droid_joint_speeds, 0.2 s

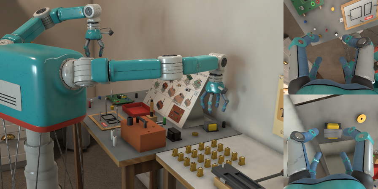R joints 76 69 -74 49 -82 86 77, 548 -558 108, 0 0 -100, -15 99 0, 74, tips 0 -43 123, 43 0 123, 0 43 123, -43 0 123. L joints 112 40 -72 92 -66 97 -12, 413 59 300, 0 0 -100, 0 -100 0, 69, tips 0 41 123, 41 0 123, 0 -41 123, -41 0 123. Torso joints 393. Base. Camera -828 -1240 638, 75 60 -30, 62 -78 0

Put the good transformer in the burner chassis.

[-0.15, 0.07, 0.00, 0.29, 0.01, -0.17, 0.23, 0.41, 0.000, 0.000, 0.000, 0.000, 0.000, 0.000, 0.000, 0.000, 0.000, 0.000, 0.000, 0.000, 0.00, 0.00, 0.00, 0.00, 0.00, 0.00, 0.00, 0.45, 0.000, 0.000, 0.000, 0.000, 0.000, 0.000, 0.000, 0.000, 0.000, 0.000, 0.000, 0.000, 0.000, 0.000, 0.000, 0.00]
